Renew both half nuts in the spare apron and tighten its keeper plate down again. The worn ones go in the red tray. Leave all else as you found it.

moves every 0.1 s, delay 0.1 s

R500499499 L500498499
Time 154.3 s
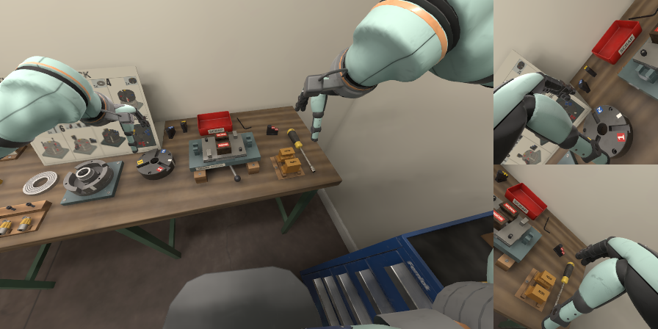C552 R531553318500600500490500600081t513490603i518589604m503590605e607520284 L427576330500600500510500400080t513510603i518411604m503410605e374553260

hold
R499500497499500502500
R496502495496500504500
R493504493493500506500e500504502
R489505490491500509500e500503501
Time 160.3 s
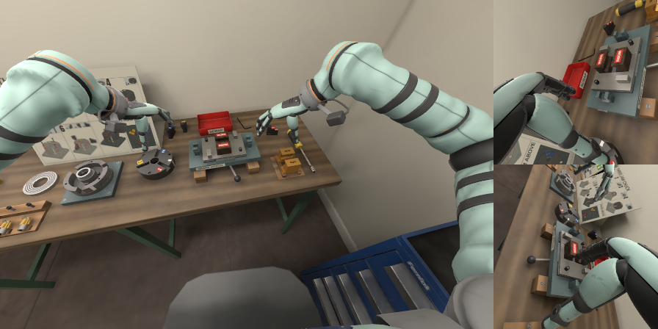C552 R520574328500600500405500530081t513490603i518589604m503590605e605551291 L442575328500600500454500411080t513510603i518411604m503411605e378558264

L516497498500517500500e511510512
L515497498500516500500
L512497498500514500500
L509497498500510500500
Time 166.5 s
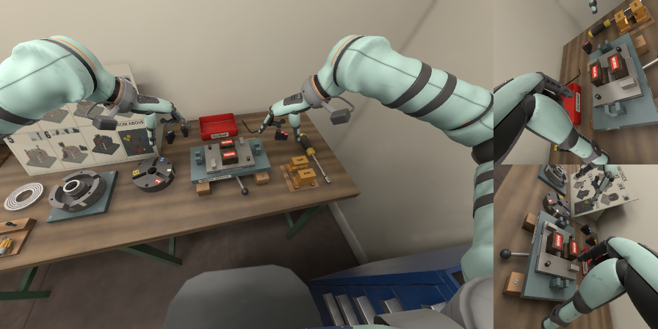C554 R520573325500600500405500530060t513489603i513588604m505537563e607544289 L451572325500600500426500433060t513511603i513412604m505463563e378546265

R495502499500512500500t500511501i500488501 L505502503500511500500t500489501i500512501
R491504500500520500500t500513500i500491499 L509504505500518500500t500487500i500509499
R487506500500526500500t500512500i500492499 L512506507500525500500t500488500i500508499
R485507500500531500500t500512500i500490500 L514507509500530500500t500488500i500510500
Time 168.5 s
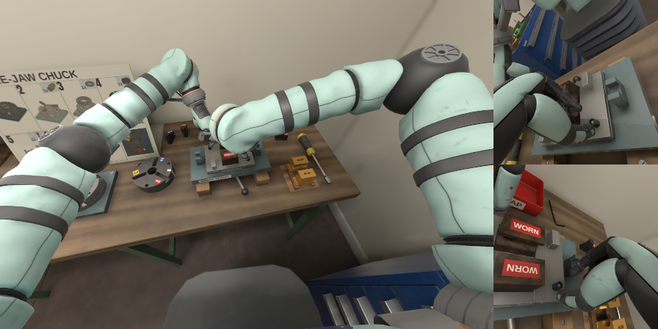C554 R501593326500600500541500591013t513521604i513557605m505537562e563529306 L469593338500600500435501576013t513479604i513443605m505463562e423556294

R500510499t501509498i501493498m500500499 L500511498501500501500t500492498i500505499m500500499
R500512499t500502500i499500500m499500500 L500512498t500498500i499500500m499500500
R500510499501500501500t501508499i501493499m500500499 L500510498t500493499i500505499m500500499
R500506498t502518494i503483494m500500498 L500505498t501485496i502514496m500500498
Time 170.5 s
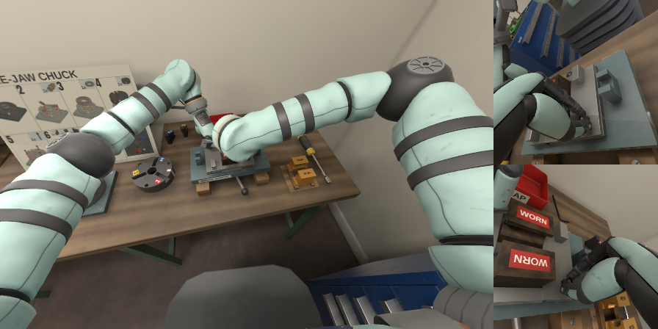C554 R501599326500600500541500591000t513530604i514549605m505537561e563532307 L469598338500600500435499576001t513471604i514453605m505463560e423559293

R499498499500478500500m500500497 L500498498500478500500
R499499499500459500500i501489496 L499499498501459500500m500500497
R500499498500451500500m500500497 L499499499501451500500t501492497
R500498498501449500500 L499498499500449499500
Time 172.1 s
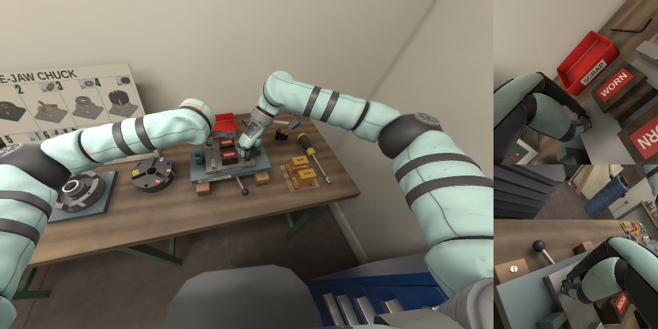C554 R501598326500600500429500430000t513531604i513549605m505538553e579554303 L469598337501600500534500406000t514470603i514452606m505462553e405560286

R500498498501470500500 L501497497501470501500
R500498498501490499500
hold
hold
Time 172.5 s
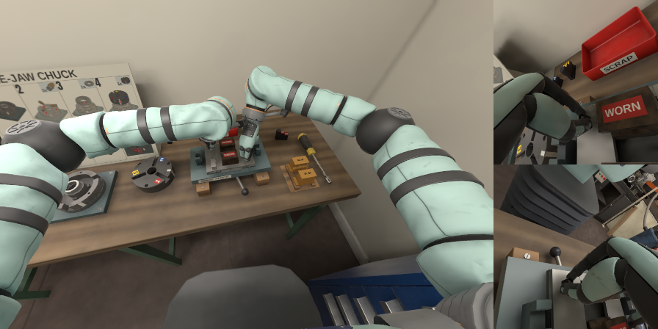C554 R501598326499600500459500409000t513530604i513548605m505538553e567554306 L469598337500600501565501424001t514471604i514452606m505462553e415552292

L500498498500500500500t500494498
hold
Li501512495
hold
Rt501509497i501492497 Lt500494498i501510496
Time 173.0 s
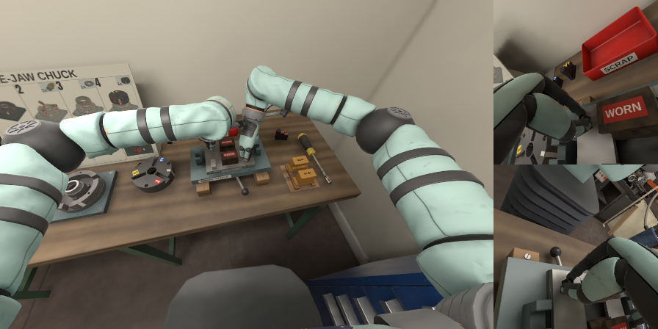C554 R501598326500600500458500409000t513530604i513548605m505538553e567553306 L469598338500600501565501424001t514471604i513453605m505462553e415552292

R501498498500502500500t501504499i501497499 L501498497500502500500t500497499i501504499
R501498498500504500500t500499500i500501500 L501498497500504500500t500500499i500499500
R500498498500512500500i500501500 L501498497500512501500t500501500i500499500
R500498498500522500500t500498500i500501500 L501498497500522501500t500502500i500499500
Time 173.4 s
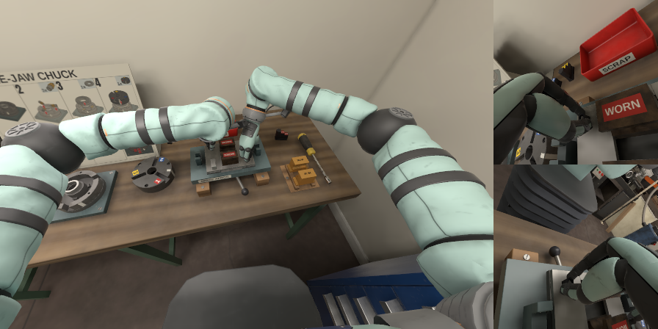C554 R501598326500600500453500412002t513529605i513549605m505538553e568554306 L469598337500600501561501421002t514471603i513451606m505462553e414553291

R501498498501535500500t500498500i499502500 L501499498499536500500t500503501i500499500
R501499499500547500500t500496500i499504500 L500499498499547500500t500504500i500498499
R500499499500553501500 L500498498500552500500t500502500
R500498499500554501500 L500498499500554500500t501500500
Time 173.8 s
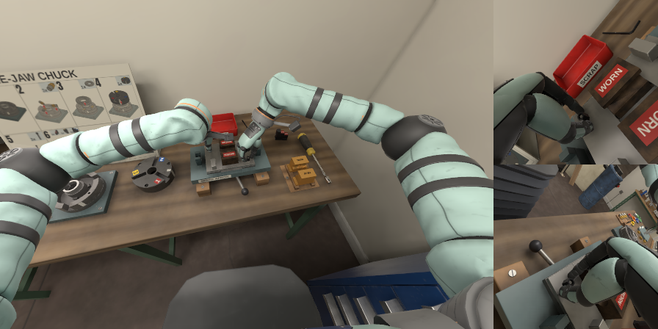C554 R501598326501600500412501453006t512526605i513552605m505538553e580555303 L469598337499600499506499400007t514474604i513448606m505462553e404561285

R500498499500554501500m500501503 L500499499500554500500t500499500
R500499499500553501500i500501500m500499506 L499499499500554500500
R500499499500553501500m500499504 L499499500500554499500
R500498499500553500500m500499505 L500498500500554499500
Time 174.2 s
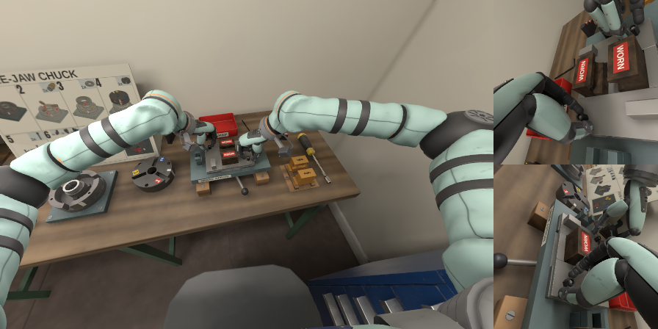C554 R501598326501600500406501533009t512524605i513554605m505537557e593549299 L469598337498600500431499428006t514474604i513447605m505462553e395565279

R500498499500554500500m500500504 L500498500500554500500
R500498500500555501500m500500504 L500499499500554500500t499501500i500498500m500499503
R500498500501555501500 L501498499499554500500m500501505
R500498500501554500500 L501498499500554500500t499502501m500503505
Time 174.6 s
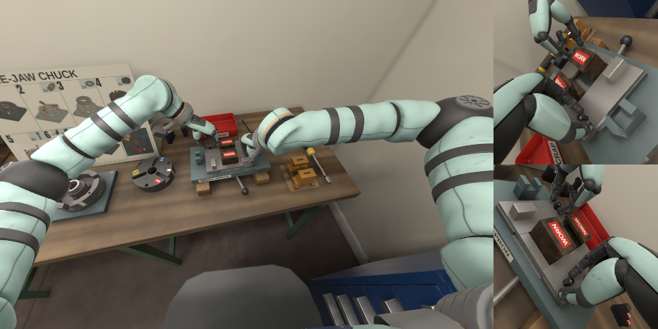C554 R501598326499600499460501592009t512524605i513555605m506537561e587544301 L469598338499600500400499502007t514474604i513447605m505462554e401566283

R500498500500554499500e448475513 L501498498500554500500m500501505
R500498499500553499500m500500501 L501498498500553501500m500499503
R500497499501536498500 L500498499501536501500m500499504
R500497499500514498500 Lm500500502
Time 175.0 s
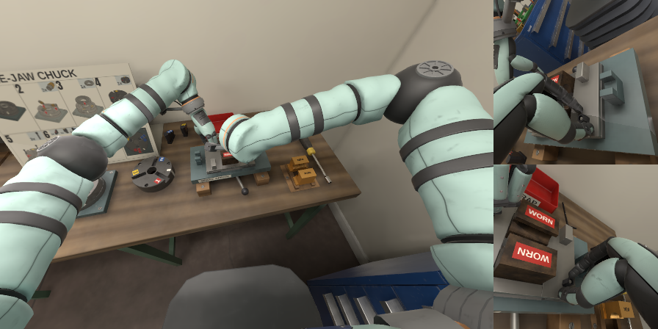C554 R501598326499600501536500593009t512524605i513554605m506537562e567534306 L470598337501600500431501572009t513476605i513445605m505463559e420560292

R500498498 Lm500500502
L501498498500500501500m500500501
R500498499500500500500
Rt500502500i500498500 Lt500498500
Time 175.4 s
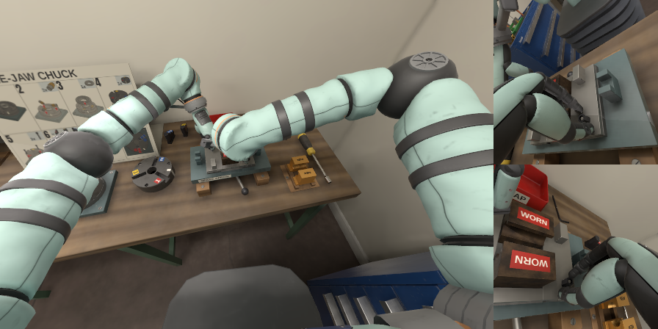C554 R501598326500600500542500591009t512524605i513554605m506537562e562531306 L469598338500600500435500576009t513476605i513445605m505463562e423559293

Rt500505500i500495500 Lt500494500i500504500
hold
Rt500505500i500495500 Lt500495500i500504500
Rt501505500i501494500 Lt499495500i500504500
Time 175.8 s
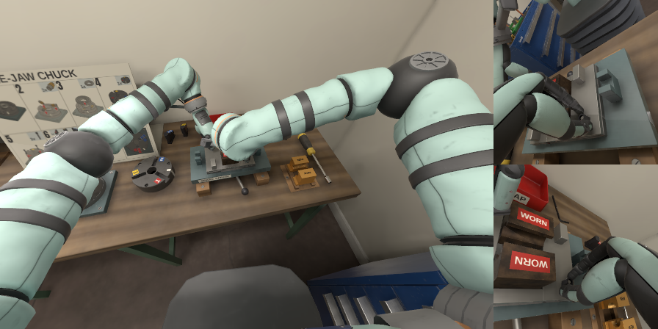C554 R501598326500600500542500591003t512528605i513551606m506537563e562531306 L469598338500600500435500576003t513472605i513448605m505463562e423559293

Rt500505500i500499500 Lt499500499i500504500
Rt501503499i501496499 Lt500500499i501504500
Rt501507497i502492497m500500498 Lt500496499i500501500
Rt501510496i502488496m500500497 Lt501491498i501504498
Ri502488495 Lt501487497i501508497m500500497
R500499499500499500500t501511496m500500497 L500498498500499500500t501486496i501510496
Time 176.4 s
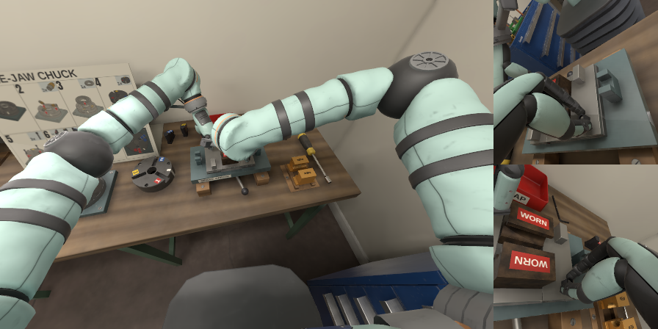C554 R501598326500600500542500591000t513531604i514549606m506537561e562531306 L469598338500600500435500576001t513471605i514451605m505463562e423559293

R500499498500482500500m500500497 L500498497500483500500
R500499498500462500500 L500499497500462500500m500500497
R501499498500452500500m500500497 L500499498501452500500
R501499498500449500500 L500498498501449500500t503487496m500500497
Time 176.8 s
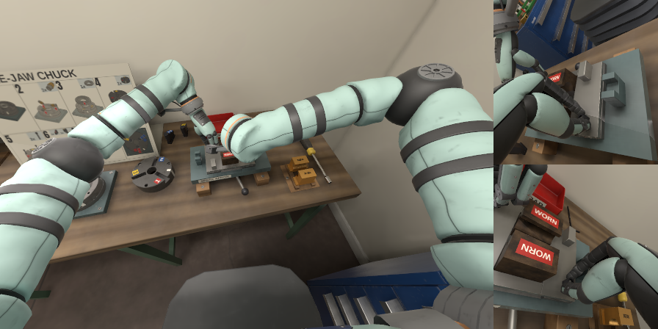C554 R501598326500600500514500599000t512531604i514549605m506537558e570536306 L469598337499600500416499554000t511470605i513452605m505463559e415562290

R501499498501448501500 L500498498500448499500
R501499498501448501500t502510497m500500498 L500499499500448499500e471508480
R501499499500448500500 L500499499501449499500t504488496m500500498
R500499499500449500500 L500498498501449499500
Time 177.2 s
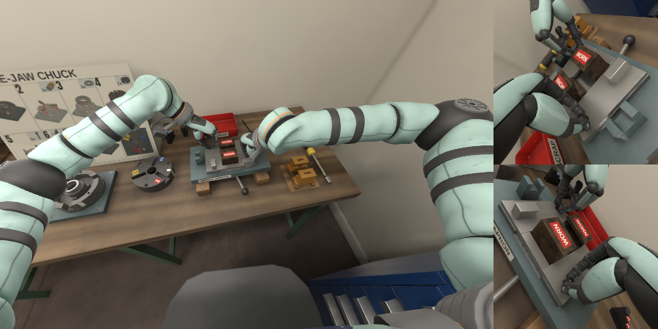C554 R501598326501600500440500580000t512532604i514549605m506537555e589546300 L469598337498600500402498479000t511469605i513452605m506463556e399566281

R500499499500449501500t502509497m500501498 L500498498501449499500
R500499499499449501500 L500499499501449499500m500500498
R500499499500449501500 L500499499500449499500e510496509
R500499499500449501500 L500498498500449500500
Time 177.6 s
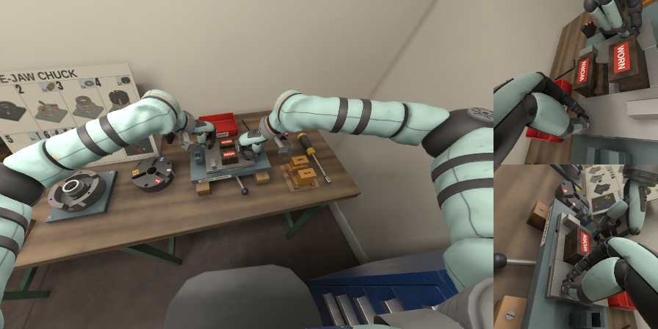C554 R501598326501600500401501515000t513531604i514549605m506538553e592549299 L469598337499600500446500416000t512468604i513451605m506463554e394563279

R500498498500448500500 L500498498501449500500
R500499498500448500500 L500498499501449501500
R500498498501449500500 L500498499500448501500
R500498498501451500500 L500498498500450501500
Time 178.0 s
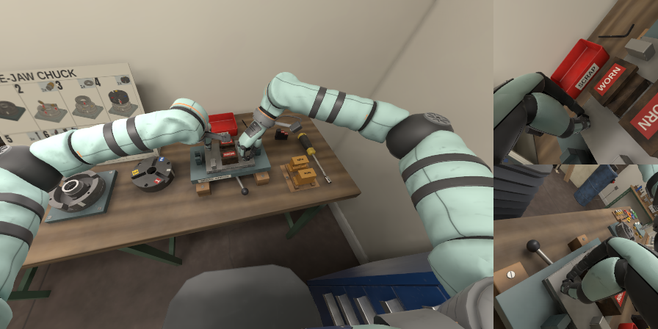C554 R501598326499600500420499440000t513531604i514549605m506538553e580554303 L469598337501600500520500402000t513468604i513450605m506463553e404559286

R500499498500467499500 L500498498501467501500
R500498498501487499500 L500498499501487502500
hold
hold
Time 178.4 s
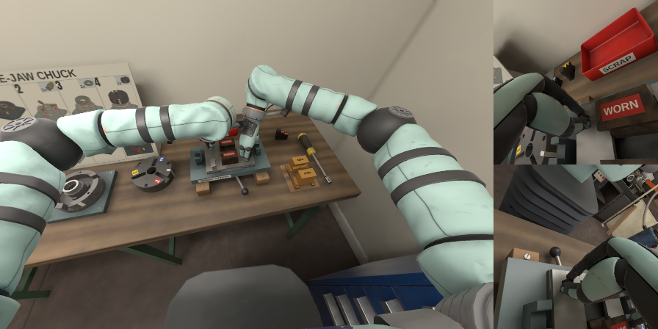C554 R501598326499600500458500409000t513531604i514548605m506538553e567553306 L469598337500600501565501424000t513468604i513451605m506463553e415550292

R500499498500502499500t501509497i501490497 L499498498499502500500t501492497i501510497
R500499498500506499500t500504499i500496499 L499498498499506500500t501496499i501504499
R500498498500515500500t500499500i500501500 L500498499500514500500t499500500i500499500
R501498498500525500500 L500498498500525500500t500501500
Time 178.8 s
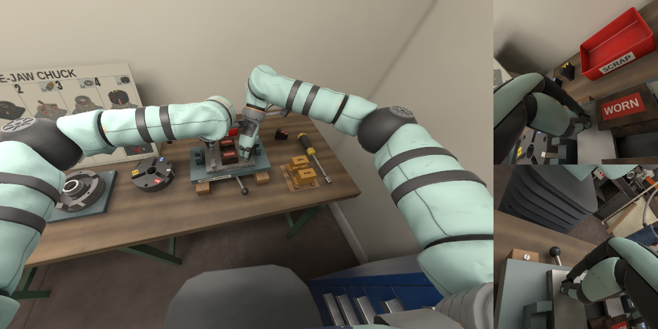C554 R501598326500600500455500411000t513530604i513548605m506538553e568553306 L469598337499600500562501421000t514469605i513451605m506463553e414551292

R500499498500537500500t500499500i500502500 L500499498499538500500t500501500i500498500
R500499499500548500500t501498500i500503500e538499489 L500499498499548500500t500502500i500498500
R501499499500553501500t501497500i500504500 L500499499500553500500t500505500i500496500m500500501
R501499499500554501500i500504500 L499499499500554500500t499506499m500502503
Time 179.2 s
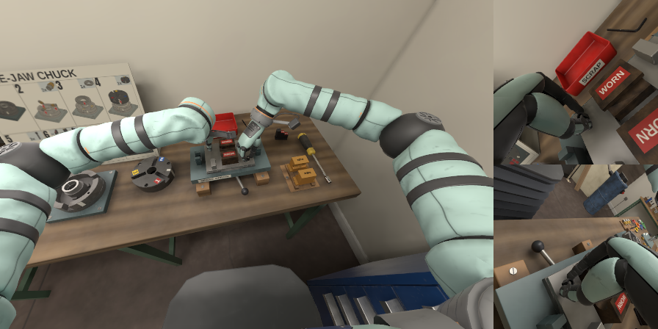C554 R501598326501600500415501448004t512528605i514551605m506538553e581553303 L469598337499600499512499401002t514470605i513447606m506463553e403560285

R500498499500554501500i500502500m500500501 L500498499500554499500t499505500m500501506
R500498499500553501500t500498500m500499504 L500498499500554499500i500500499
R500499499500553500500i499500500m500498506 L499499499500554499500t500501500m500500502
R499498499500554500500m500499506 L499499500499554499500i500501500m500499503
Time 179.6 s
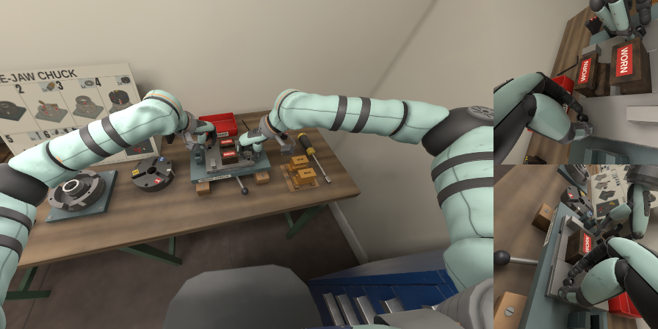C554 R501598326501600500404501527008t513525605i514554605m506538554e593546299 L469598337498600500435499424009t513476605i513444606m506464558e394565279

R499498499500554501500m500498504 L500499500499554500500m500499503
R500498500501554501500m500499503 L501498499500554500500
R500498501501555500500m500500502 L501498499500554499500
R500498500501555499500 L501498499500554500500m499500501
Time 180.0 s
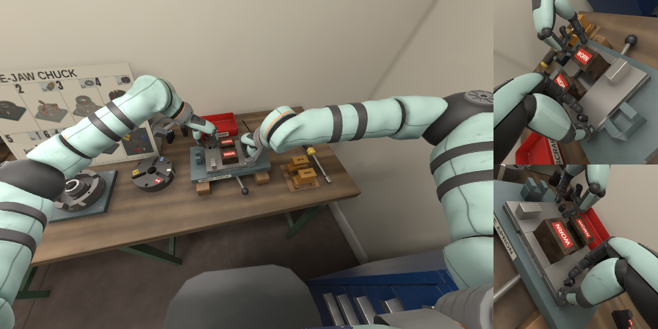C554 R501598326499600499454501589008t513524605i513554605m506535560e586541302 L469598337499600500400499496009t513476604i513445606m506463561e402565283

R500498499500554499500 L501498498500554500500
R500497499500550499500m499501501 L501498498500550500500
R500497499501531498500 L501498499501531501500m500500501
R501497499501511498500 L500498498
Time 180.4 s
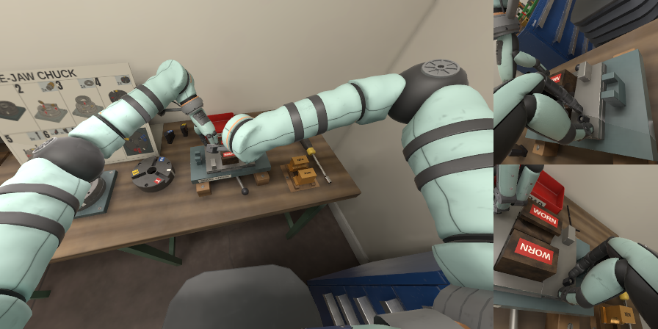C554 R501598326498600500533501595008t513524605i513554605m506536561e566532306 L469598337501600499428501570009t513476604i513445606m505463562e420560292

Rm500500501
L500498498500500501500
hold
hold
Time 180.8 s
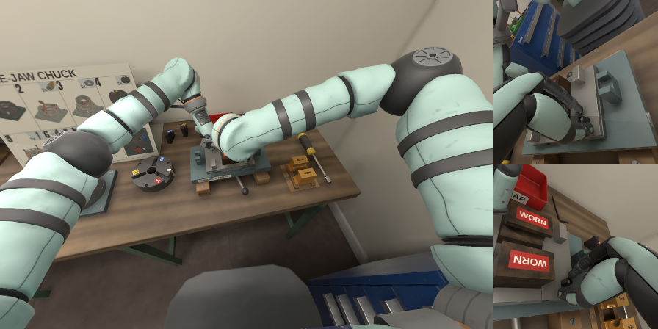C554 R501598326500600501542499591008t513524605i513554605m505536562e562529306 L469598337500600500435500576009t513476604i513445606m505463563e423558293

Rt500503500i500497500 Lt500498500i500503500
Rt500506500i500495500 Lt500496500i500505500
Lt500496500i500506500
Rt500505500i501495500 Lt500496500i501506500
